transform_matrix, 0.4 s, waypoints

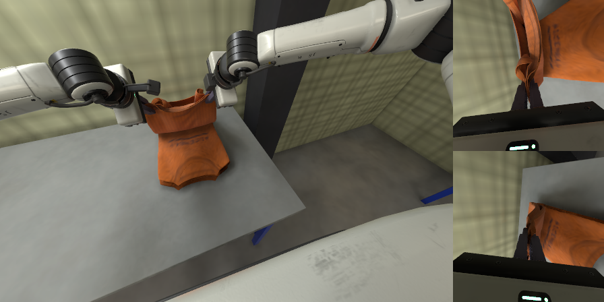R 631 -108 1063, 70 16 -70, -70 -1 -71, 6. L 632 90 1056, 71 -12 -70, -70 -3 -71, 6. Base. Head -17 49. Camera 145 -23 1339, 63 -20 -75, -30 -96 0
right matrix: 0.125 -0.704 0.699 0.631 -0.986 -0.013 0.164 -0.108 -0.106 -0.710 -0.696 1.063; gripper: 0.006
left matrix: -0.065 -0.704 0.707 0.632 -0.993 -0.026 -0.117 0.090 0.101 -0.709 -0.698 1.056; gripper: 0.006
base: 0.000 0.000 0.000
head: -0.300 0.850

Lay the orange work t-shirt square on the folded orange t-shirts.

right matrix: 0.126 -0.693 0.710 0.612 -0.987 -0.016 0.160 -0.108 -0.100 -0.721 -0.686 1.044; gripper: 0.005
left matrix: -0.067 -0.693 0.718 0.612 -0.993 -0.025 -0.116 0.090 0.099 -0.720 -0.687 1.037; gripper: 0.005
head: -0.299 0.850
